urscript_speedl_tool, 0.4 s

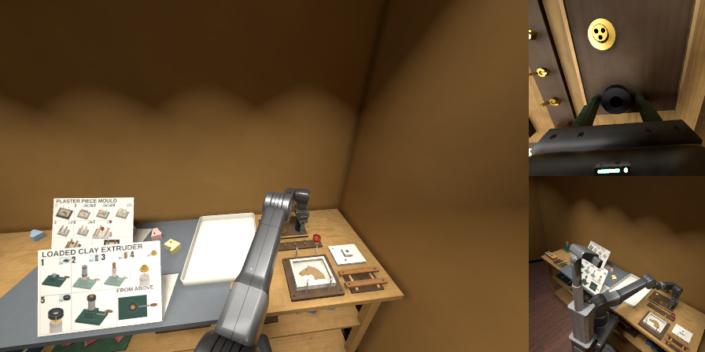R 215 766 820, 1 100 0, -12 0 99, 66. Base. Camera 796, 0 46 89, 100 0 0

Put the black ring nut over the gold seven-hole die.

speedl(in_tool([0.001, -0.002, 0.001, 0.00, 0.00, 0.00]), a=5)
rq_move(160)
set_base([0.000, 0.000, 0.000])
